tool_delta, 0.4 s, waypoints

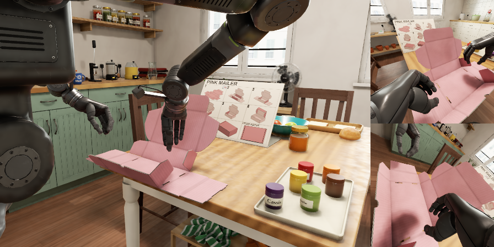R -49 246 788, 0 100 0, -16 0 99, 33, tips 15 23 125, 21 71 125, 4 71 125, -13 70 121, -27 72 109. L -283 234 914, 37 82 -44, -77 0 -64, 12, tips 15 -33 124, 21 -60 125, 4 -60 125, -12 -61 122, -28 -63 109. Base. Camera 353, 0 22 97, 100 -1 0

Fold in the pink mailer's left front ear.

R526526530500500502542t500478500i500521500m500521500r500522500l501519499 L478542522503508496499t500500500i500500501m500500500r500500500l500500500 B500500500
